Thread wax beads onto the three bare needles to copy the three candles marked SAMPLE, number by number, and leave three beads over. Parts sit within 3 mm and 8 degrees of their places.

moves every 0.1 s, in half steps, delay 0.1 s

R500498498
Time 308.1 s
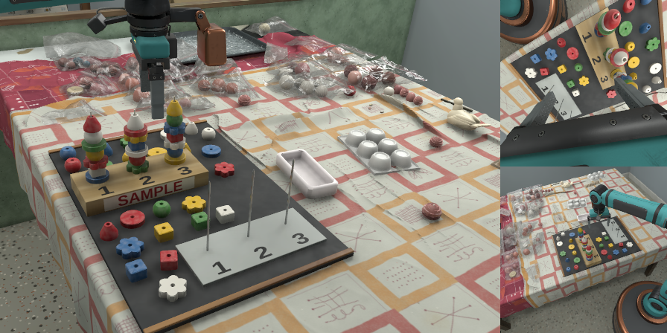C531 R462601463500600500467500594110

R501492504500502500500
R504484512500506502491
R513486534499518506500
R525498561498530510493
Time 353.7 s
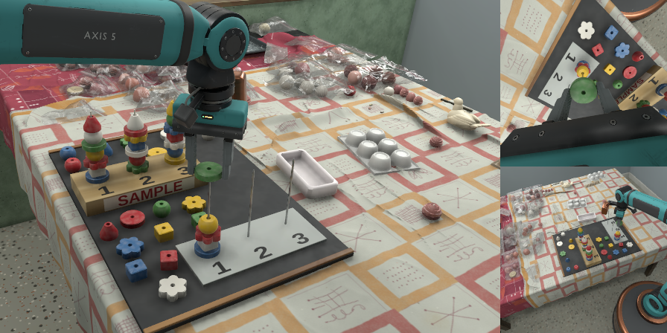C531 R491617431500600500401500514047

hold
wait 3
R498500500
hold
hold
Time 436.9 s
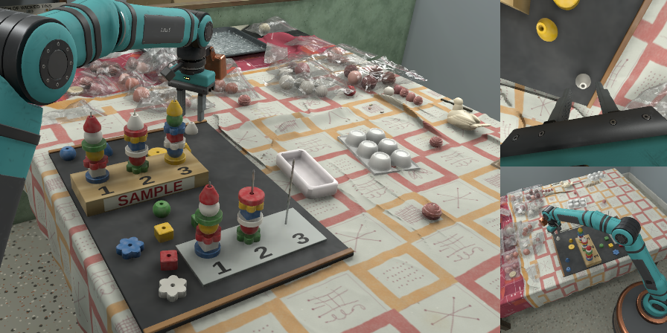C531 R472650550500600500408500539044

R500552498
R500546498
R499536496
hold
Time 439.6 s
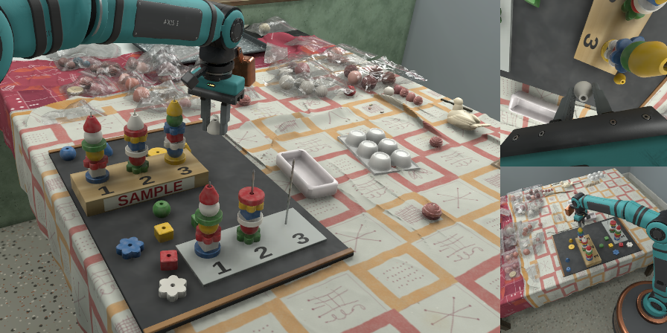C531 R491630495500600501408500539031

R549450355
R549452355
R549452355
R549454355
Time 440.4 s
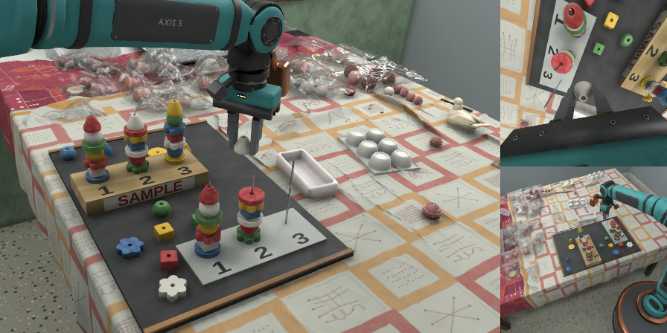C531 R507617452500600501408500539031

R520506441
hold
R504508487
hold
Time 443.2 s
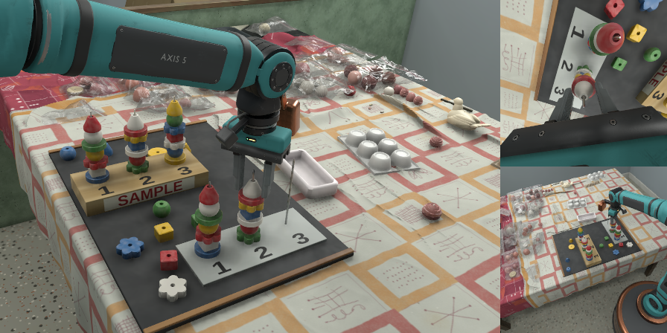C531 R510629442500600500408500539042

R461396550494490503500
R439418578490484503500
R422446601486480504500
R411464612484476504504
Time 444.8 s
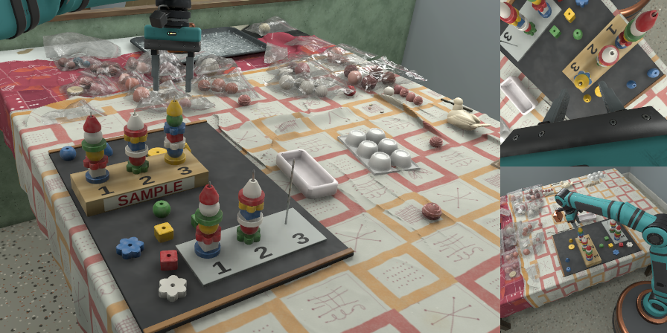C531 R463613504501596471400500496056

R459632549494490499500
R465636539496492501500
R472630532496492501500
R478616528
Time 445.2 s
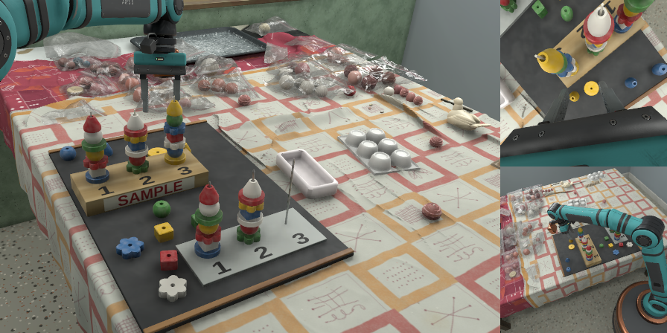C531 R457633512503594467400500490056

R485588518498496500500
R489562510
R494534503
hold
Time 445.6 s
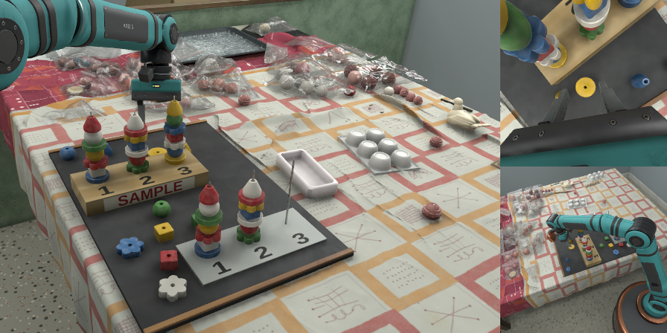C531 R455647516504594466401500488056

hold
hold
hold
R500510498
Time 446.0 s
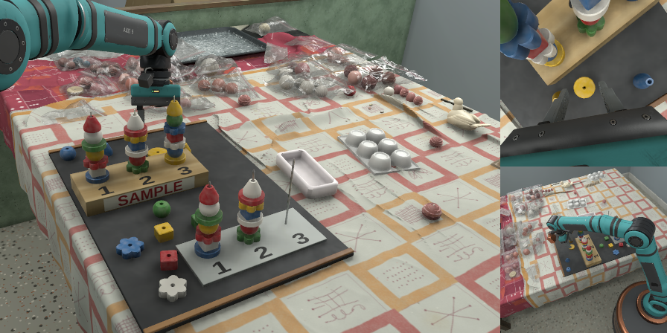C531 R455649516504594466401500488056

R500526498
R500542498
R498550498
R498544498
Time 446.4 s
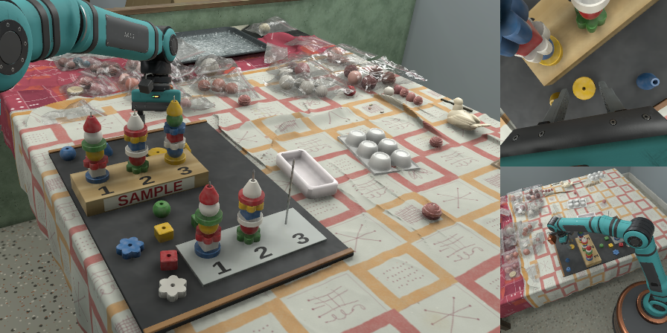C531 R455654516504594466401500488056

R498532498
R500516498
hold
hold
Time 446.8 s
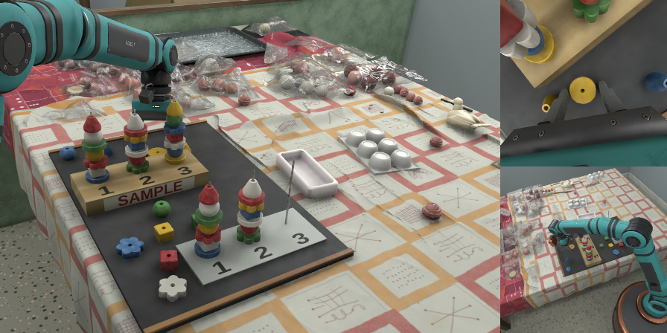C531 R455658516504594466401500488056

R500498498500500500482
hold
hold
hold
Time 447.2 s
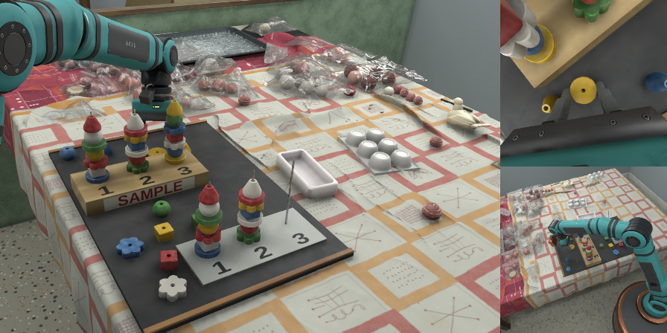C531 R455658516504594466401500488046

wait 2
R499478496
R499452496
R505410491
R510378488
R518356483500498500500
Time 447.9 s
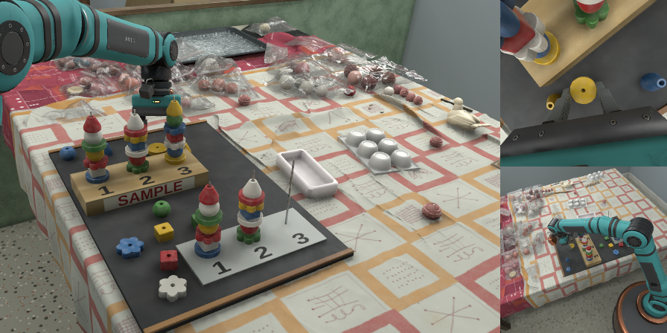C531 R455651515504594466401500488046

R519348481
R523344476
R526344474
R537352464500498500500
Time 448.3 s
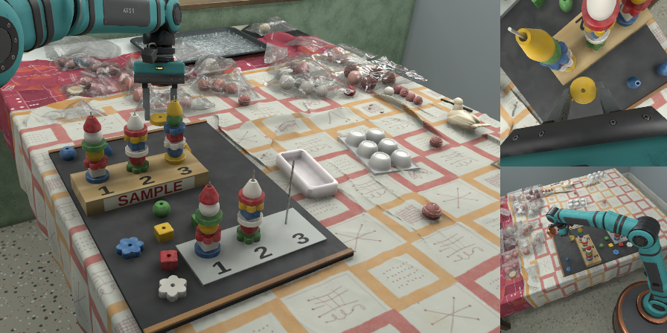C531 R458628513504594466401500487046

R552364452
R575398432500496500500
R595434417500496498500
R609468405500494498500
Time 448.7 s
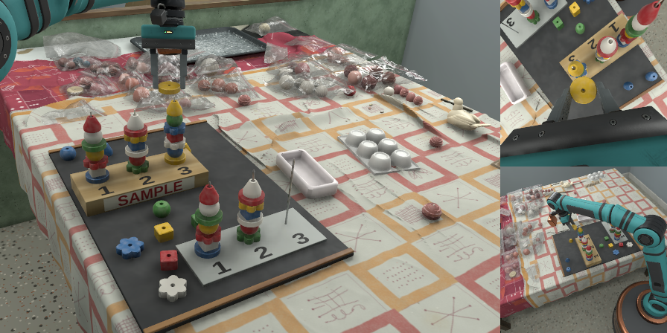C531 R467609505504594467401500486046

R617490400500494498500
R618504398500494498500
R618512398500494500500
R618516398498494500500
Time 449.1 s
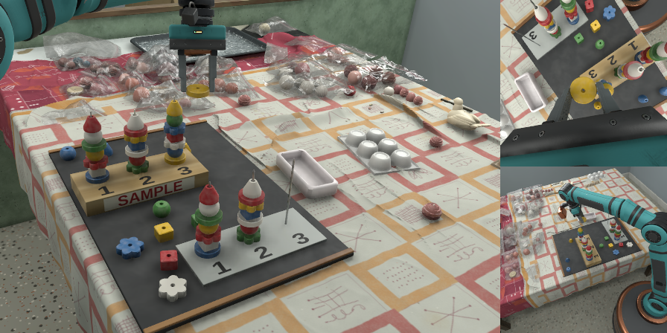C531 R485607491506594467401500483046

R620516397500492498500
R620516397500492498500
R620516395
R618518396500494498500
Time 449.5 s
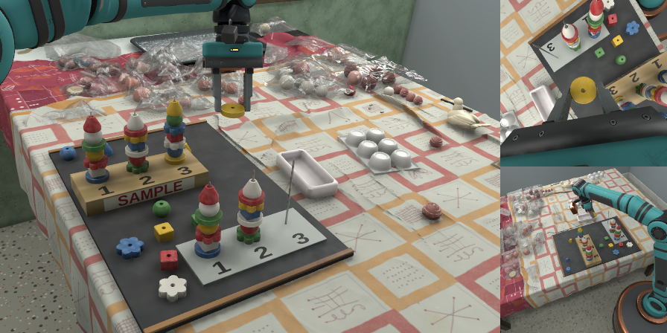C531 R503610475507594467402500479046

R618518398500494498500
R609518405500494498500
R597516417500494498500
R570518439
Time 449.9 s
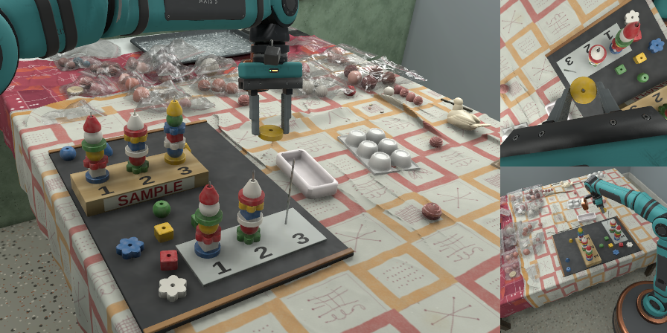C531 R521613460508594467403500477046

R543522461
hold
R507510491
hold
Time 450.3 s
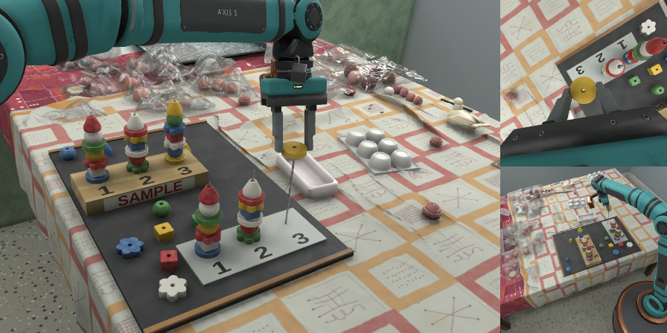C531 R529616454509594467403500475046

hold
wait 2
R500500498
R500504498
R500512498
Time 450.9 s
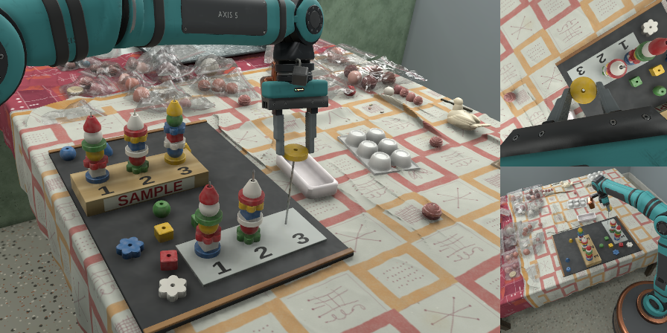C531 R529617454509594467403500475046

R500520498
R500534498
R500550498
R500578498
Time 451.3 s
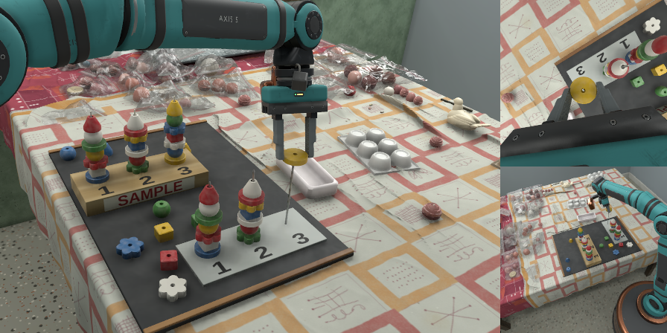C531 R529621454509594467403500475046

R500602498
R500620498
R500628498
R499624496
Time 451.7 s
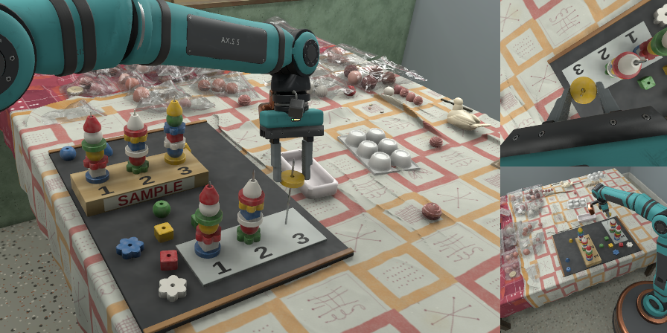C531 R529636454508594467403500475046

R497610496
R498586498
R498560498500500500510
R498534498
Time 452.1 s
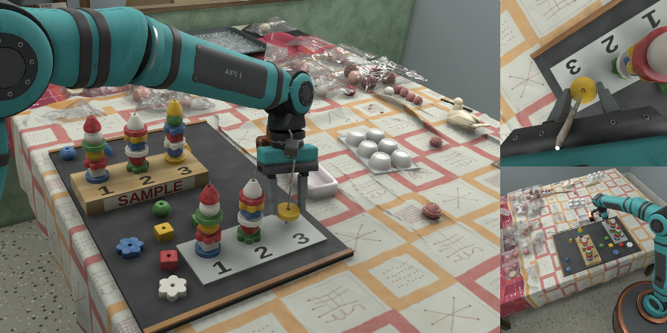C531 R529653454509594467403500475046

hold
hold
hold
hold
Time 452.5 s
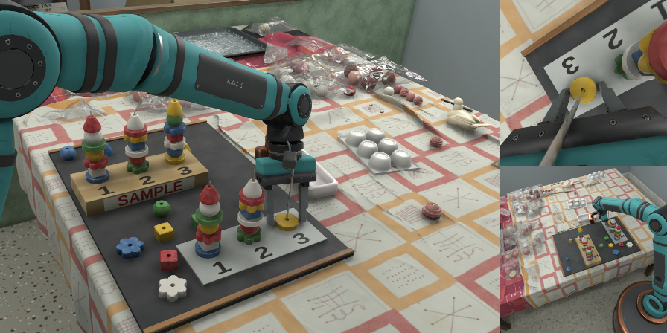C531 R529657454509594466403500475056

R500476498
R500452498
R498412498
R496380499
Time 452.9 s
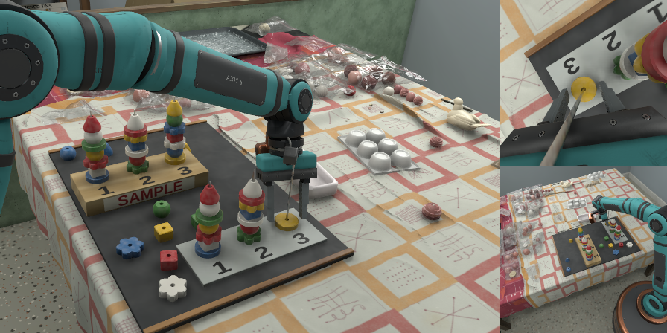C531 R529651454509594466403500475056

R492356501
R484348504500502500500
R469352511500508500500
R450362518500512500500
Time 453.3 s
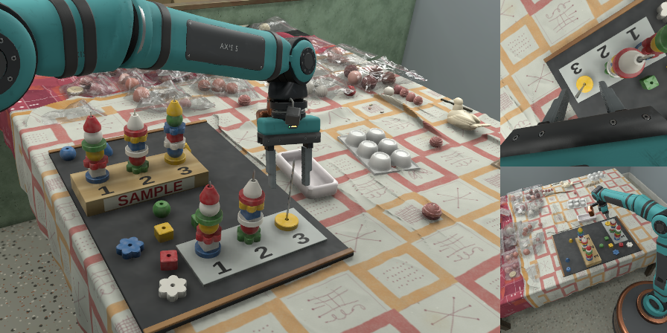C531 R527629455508594467403500476056

R418394530500520500500
R389428545500526500497
R368454552500532500500
R359470557500534502500
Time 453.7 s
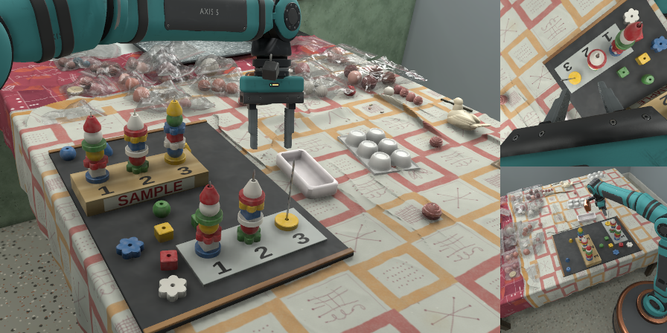C531 R513616461505594466401501488053

R355478558500534502500
R353480560500534502500
R353480558500536502500
R353480558500536502497
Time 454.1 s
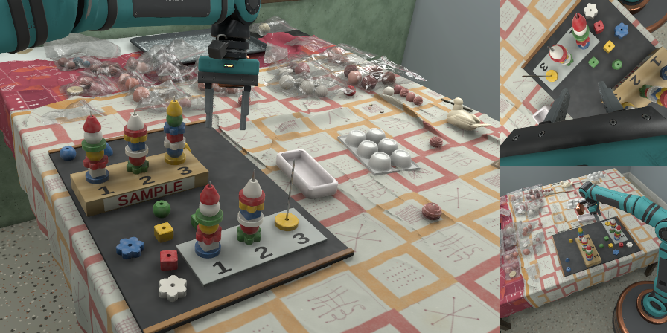C531 R490612470498594466400501507053

R353480558500536502500
R351482560500536502500
R351484560500536500500
R351488560500536500500
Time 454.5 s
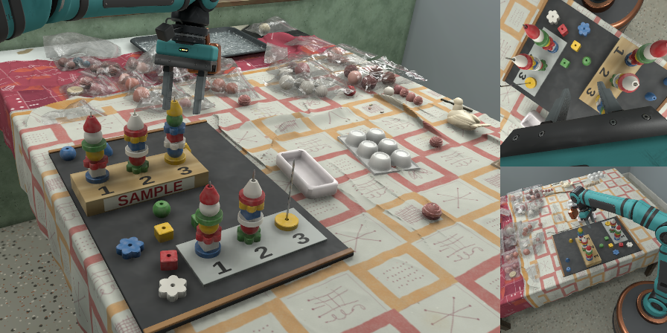C531 R468610480492594467403501525050

R351492560502536502500
R353498560502536502497
R357516558502534502500
R363538557500532502500
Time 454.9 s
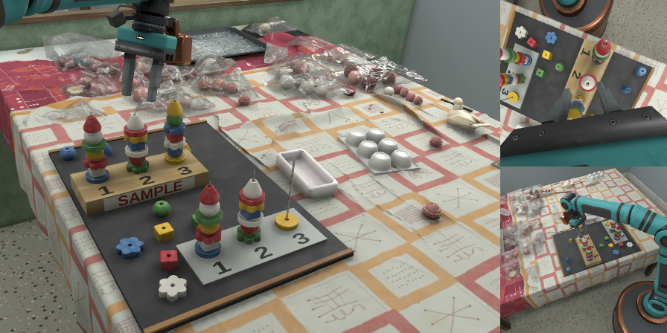C531 R446609489486594469410501543047

R372566551500530502500
R382586548500528502500
R389600545502528502500
R393608542502526502500
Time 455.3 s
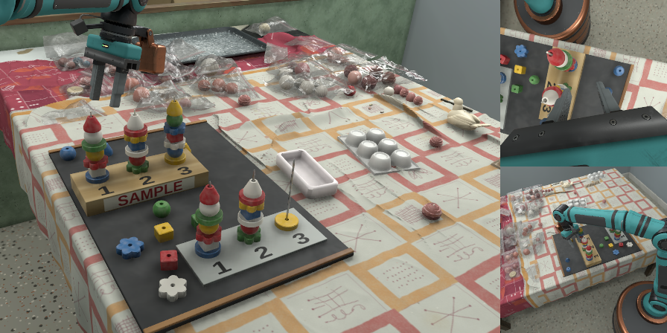C531 R427621497481594471417501556047

R395610542502526500500
R397610542500526500500
R405602538500524500500
R418592532500520502500
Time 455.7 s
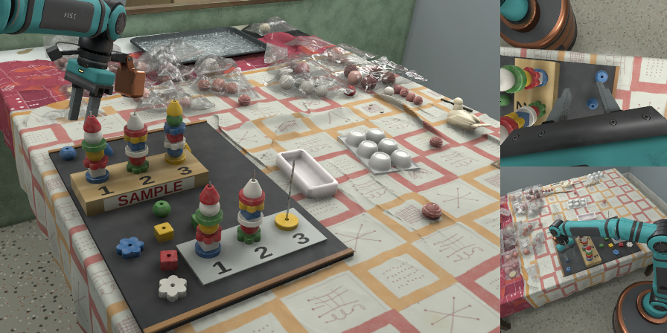C531 R411638504478594474425501567047

R440572521502514502500
R466554513
R482532505
R492514501502502500500
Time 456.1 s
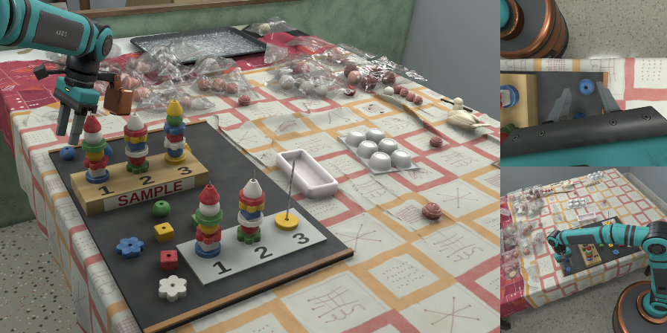C531 R404648507476594476430500571047

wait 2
R500498498
hold
R500500498
R500510498
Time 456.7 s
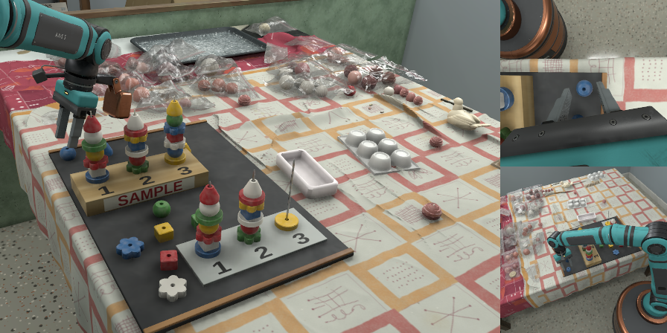C531 R404649507476594476430500571047

R500522498
R500536498
R500544498
R500540498
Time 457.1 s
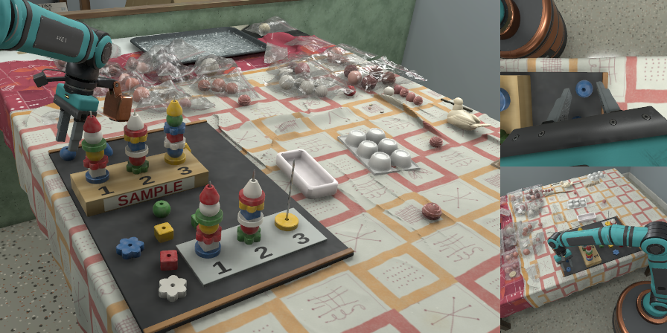C531 R404652507476594476430500571047

R500530498
R500518498
hold
hold
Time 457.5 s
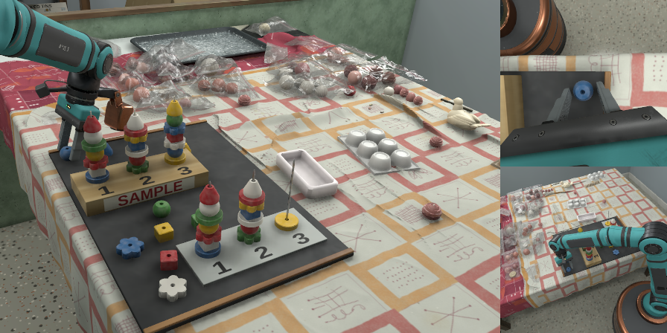C531 R404658507476594476430500571047

R498498498500500500478
hold
hold
hold
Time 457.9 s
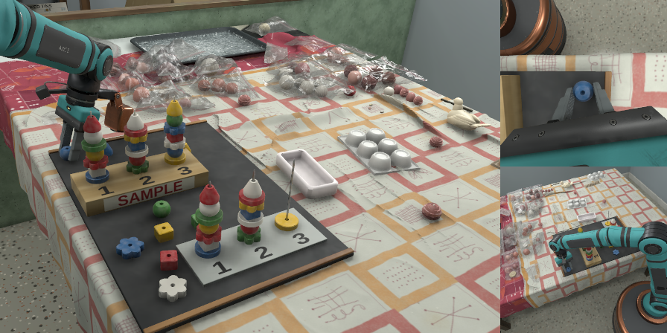C531 R404658507476594476430500571034

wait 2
R499476496
R505454495
R526422486500494500500
R553400476500488500500
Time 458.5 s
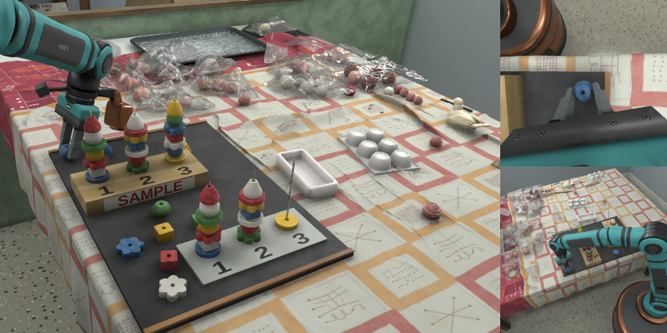C531 R404654507476594476430500571034

R576386465500482500500
R589382459500478500500
R595382456500476500500
R597384455500476498500
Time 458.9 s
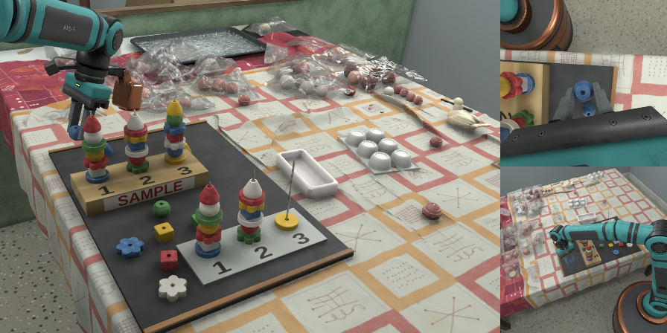C531 R415638502477594474424499565034

R598382455500476498500
R598384455498476498500
R600386455498474500500
R604392452498474500500
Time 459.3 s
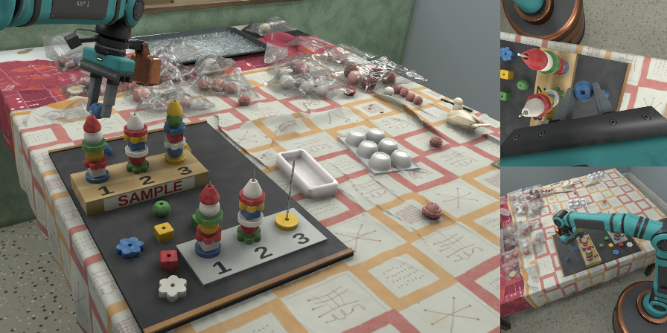C531 R431620496481594472416500554034

R615414447500472500500
R627440443500470498500
R637468439500466498500
R642488436498464498500
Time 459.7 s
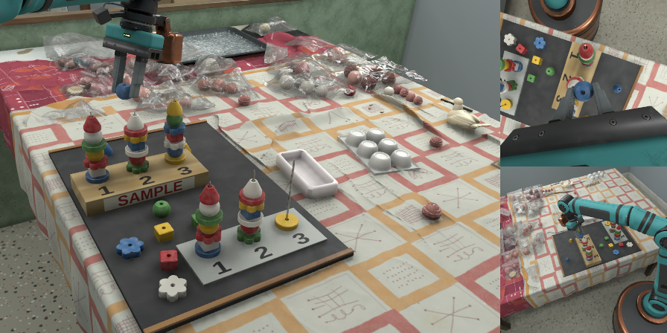C531 R449607488485594470409499541034

R644500434498464498500
R644508434498464498500
R644510434500464498500
R644512436500464498500
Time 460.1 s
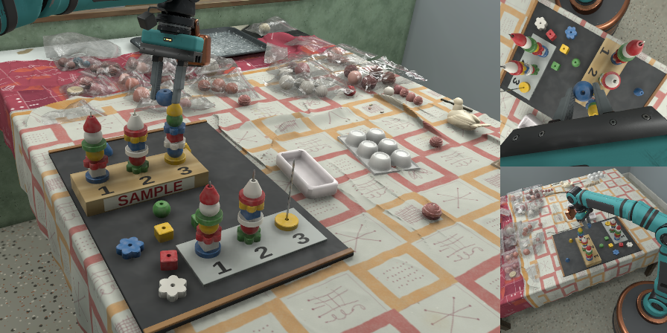C531 R471607478491594467403499523034

R646512436500464498500
R646512436500464498500
R646512436500464498500
R644512436500464498500
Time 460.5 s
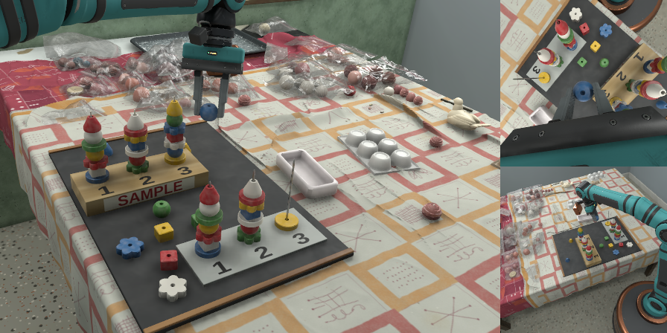C531 R493609469498594466400499505034

R644512436500466498500
R644512436500466498500
R633514440500468498500
R615516447500472498500
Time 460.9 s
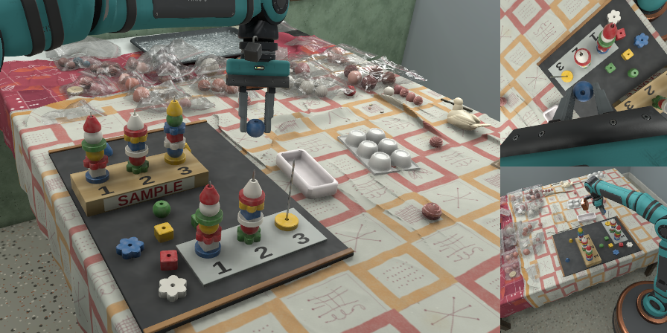C531 R516611459504594466401500486034

R581522462500480498500
R547524477500488498500
R521520491
R507512495500496500500
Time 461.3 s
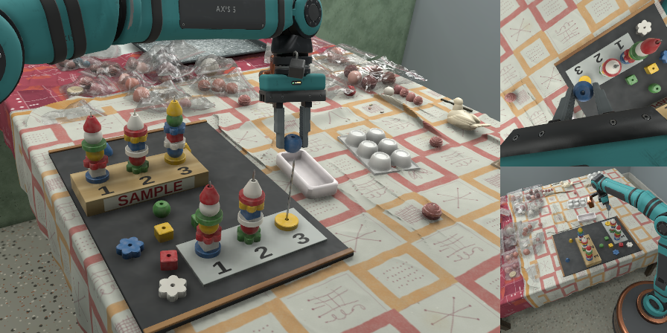C531 R528615454508594467403500476034

hold
hold
R500498498
hold
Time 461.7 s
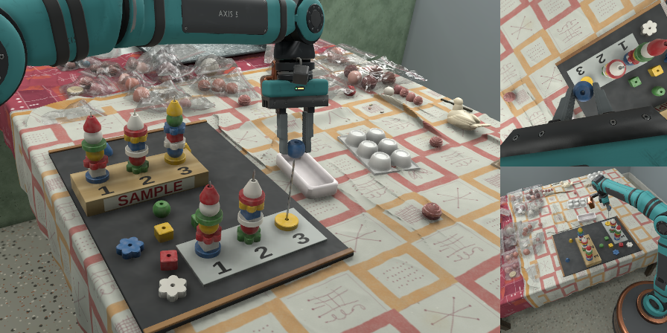C531 R529616454508594467403500475034

hold
R500500498
R502504498
R501510496
R499518496
R499530496
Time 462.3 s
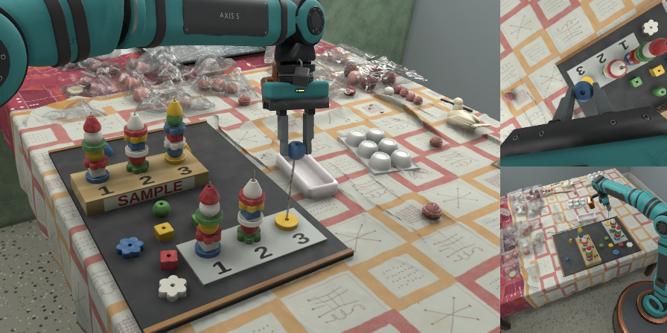C531 R529618453508594467403500475034

R498544498
R500570498
R500594498
R500612498
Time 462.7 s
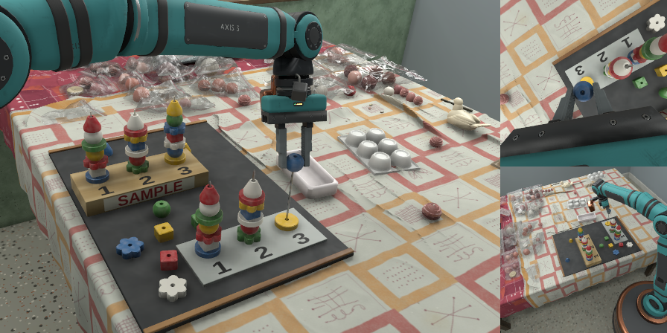C531 R529627454508594467403500475034

R500620498
R498614498
R498602498
R498578498
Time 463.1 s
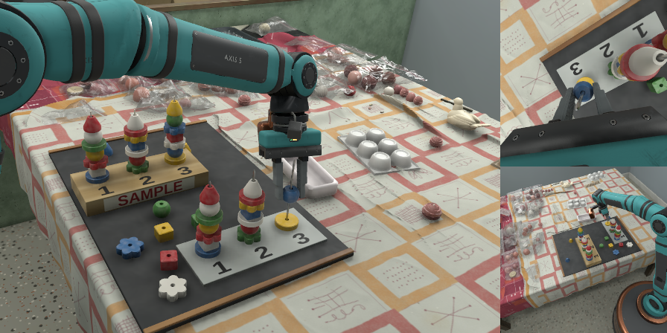C531 R529646454508594467403500475033

R500556498502500500512
R500530498
hold
hold
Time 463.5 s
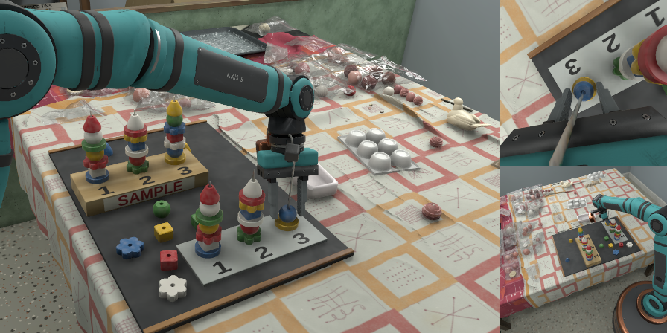C531 R529653454508594467403500475045

R498498498
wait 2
R500476498
R500450498
R500410498
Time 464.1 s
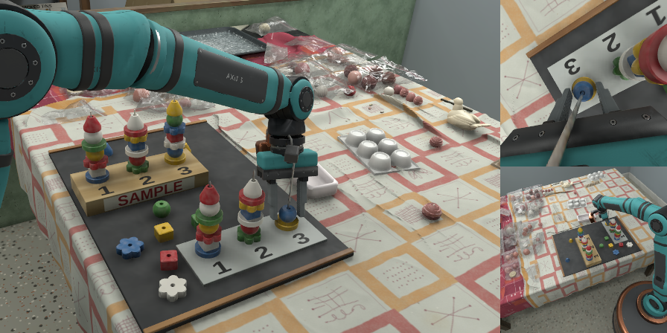C531 R529652454508594467403500475045

R497378494
R493356493500498500500
R488346488500494500500
R476346477500488498500
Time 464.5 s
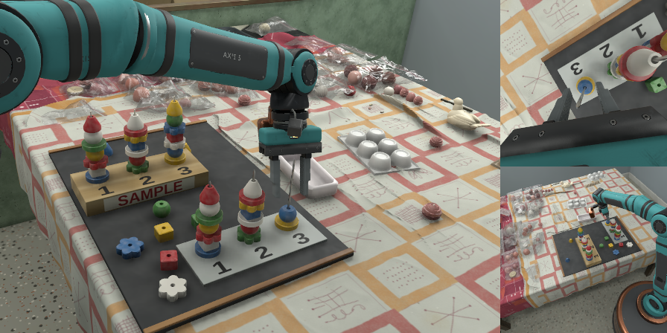C531 R529634453509594468403500474045

R464358465500482498500
R441394442498472500500
R420434421498460500503
R403474407498452500500
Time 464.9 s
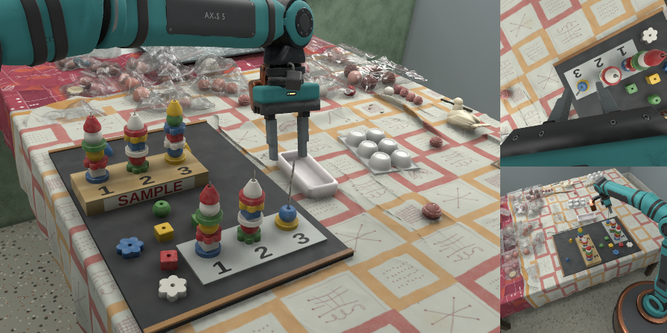C531 R523614448512594468407500464045

R396496400500448500505
R394510398500446500500
R394518396500446500500
R394522396500446500500
